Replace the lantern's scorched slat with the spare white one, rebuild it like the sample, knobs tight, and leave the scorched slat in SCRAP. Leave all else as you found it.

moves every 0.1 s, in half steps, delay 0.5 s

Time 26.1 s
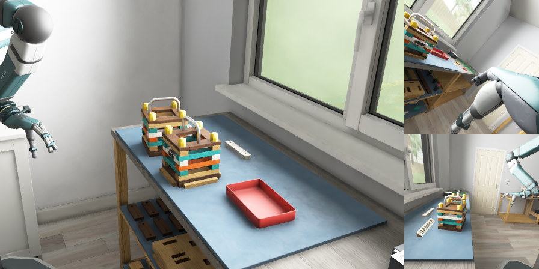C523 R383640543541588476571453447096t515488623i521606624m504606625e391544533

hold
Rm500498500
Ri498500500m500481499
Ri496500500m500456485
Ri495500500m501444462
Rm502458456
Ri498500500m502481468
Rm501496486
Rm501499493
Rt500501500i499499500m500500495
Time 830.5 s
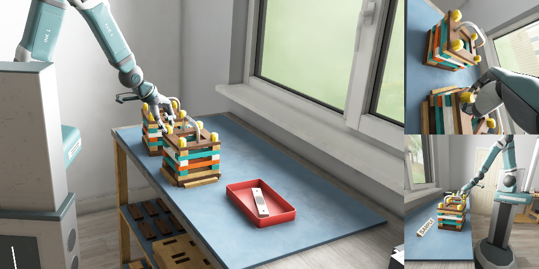C523 R475636588534592482547500588014t516526624i516567625m506543571e408512543

R502500499503508505500t501511498i501490497m500501500
R505498497519538526500t502519495i503483494m500500497
R509498495536572544500t502519494i503483494
R510498492550590546500t503520494i503482494m500500497
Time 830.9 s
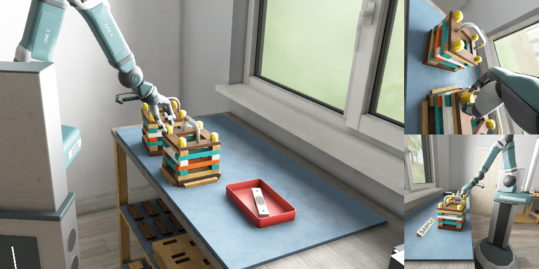C523 R475636589534592482547500588015t515525624i516567625m506543571e408512543

R508498489557594537500t503515496i501486495m500500498
R504498486563594527500t502505499i500495499m500500501
R501500486560580517500t502498500i499501500
R502498495513516502500t502497500i500502500
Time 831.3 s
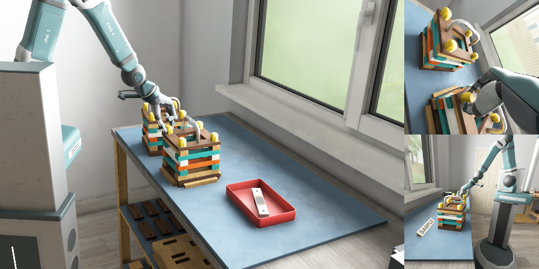C523 R475636588519597486563499577011t514528624i516564625m506543571e408512543

R501496506460448490500
R499496510437414477500
R494498510441406466500
R490502508446406456500
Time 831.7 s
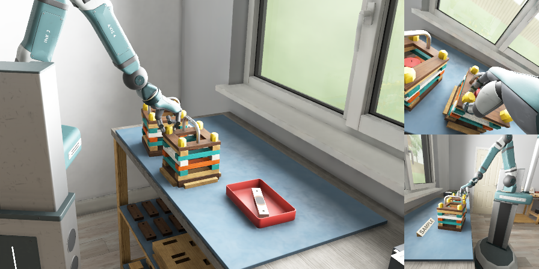C523 R476636588496597526598499519011t512528623i516565625m506543570e409512542

R488504507455414452500i500499500
R489502506473446467500t500501500
hold
R500500500499496498500
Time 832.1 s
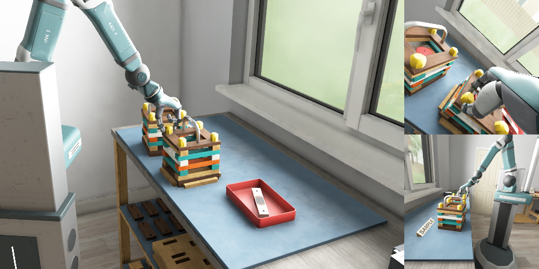C523 R476635588502600500584499554015t514525623i516567625m506543571e409512542

R500500500500500500500
hold
R501500502502504504500
R504498500512526518500i500498499
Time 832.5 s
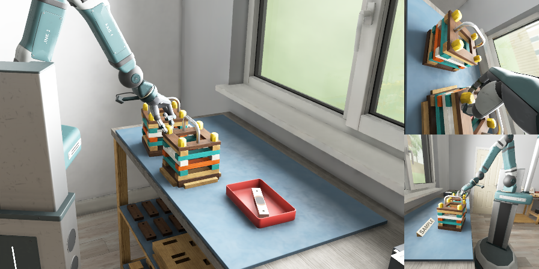C523 R475636588534592482547500588015t514526623i516567625m506543571e408512543

R508498498524548532500t502498501i499497500m500500503
R509498495531560536500i499502501
R508498493531560531500t502508499i500494499m500500501
R504498495519536517500t502518495i502485495m500500497
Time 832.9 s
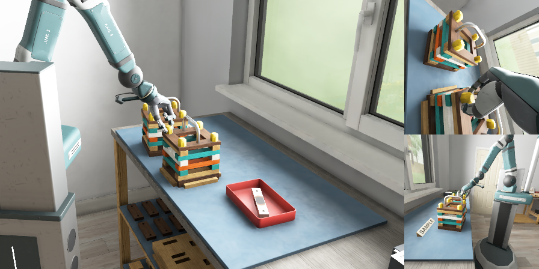C523 R475636588534592482547500588014t514526623i516567625m506543571e407512543

R503500496506512506500t502525492i503476491
Ri503478492m500500497
R502498499503504501500m500500497
R503496496515524507500m500500497
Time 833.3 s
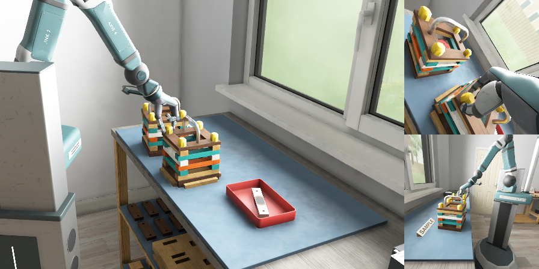C523 R475636588508599492575500566016t515524624i515567625m506543574e408512543

R503496494528546514500m500500497
R504498491537556514500m500500497
R503500489541556512500
R500500488543554508500t507522493m500500497
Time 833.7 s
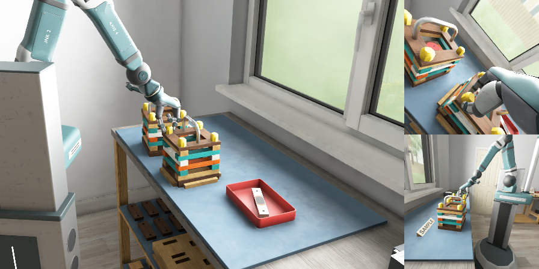C523 R475636588502600497582501557010t515528623i515564624m507543570e409512543

R499500487544550505500t507517496i503484495
R500498488529532502500t504505499i501494498m500500501
R501498493509510500500t501498500i500500499
R502496499485484497500t501496500i499502499
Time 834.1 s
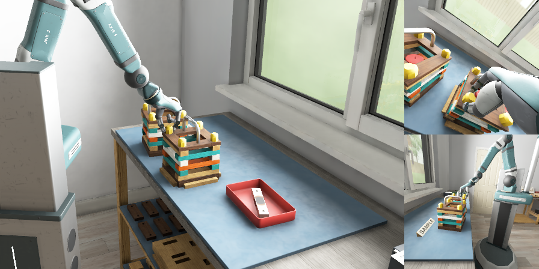C523 R476636588495598519596500527010t511529623i516563624m507543566e409512542

R504496503466464496500
R503496505460454494500
R499498507462452493500
R499500507466454491500
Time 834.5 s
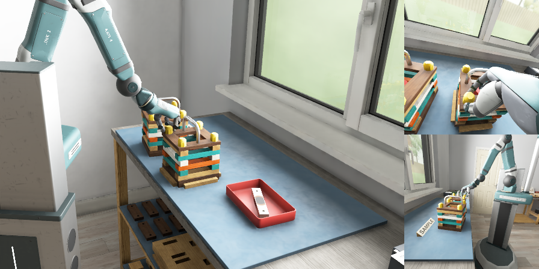C523 R476636588500590543600500499011t510529623i516565625m507543565e410512542

R498500505472458490500
R497500504485474493500
hold
hold
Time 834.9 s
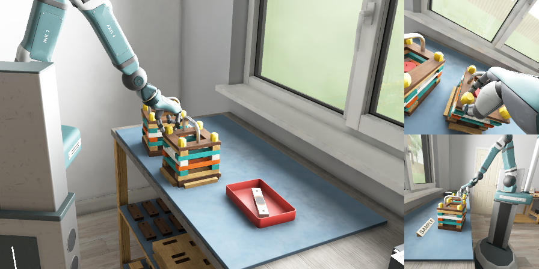C523 R476635588495598521597499525015t510525623i516567624m507543566e409512542

Ri500499500
hold
R500500500501502502500t505509501i500492501m500500508
R502500499504508503500t505504500i500499500
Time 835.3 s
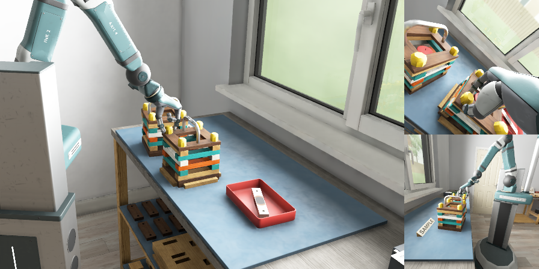C523 R476636588499600503588500548015t511525623i516567624m507543566e409512542

R502500499504508503500t504511498i501491498m500501503
Rt503520493i503483493m500500497
Rt503521493i503481493m500500497
Rt503523492i503479492m500500497
R502496499508512502500m500500497
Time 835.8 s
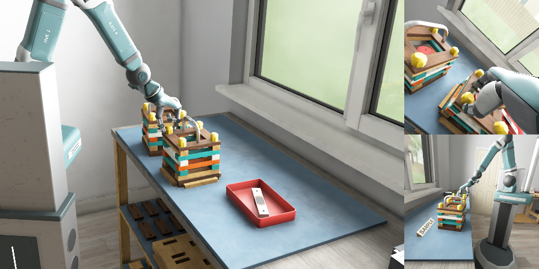C523 R476636588498600504588500547012t512527624i515566625m507543570e409512542

R503496496520530507500
R502496492530542509500m500500497
R501498490533546507500
R500498491535544506500t506522493m500500497
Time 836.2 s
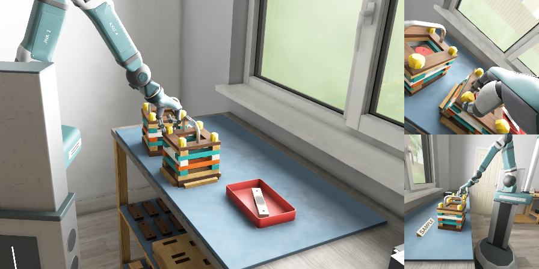C523 R476636588497600505590501544010t514529623i516564624m507543570e409512542

R500500491539542504500
R500500491530534502500t505510498i501489497m500500499
R500498491516518500500t502499500i500499500m500500502
R502498495495496498500t503497501i500502500m500500502
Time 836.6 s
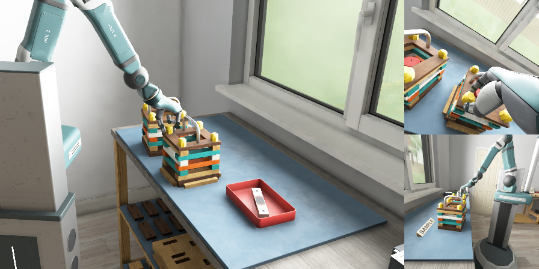C523 R476636588495597522597500523009t510530623i516564624m507543566e409512542

R503496501474472498500t503497500
R504496507461458496500i500501500
R502498508460452494500
R499498507464452492500
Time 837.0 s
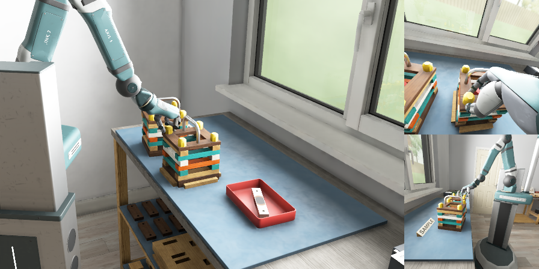C523 R476636588501589545600500496009t506530622i516565625m507543564e410512542

R499498507467454490500i500499500
R498500505477466492500
hold
R498500501497496499500
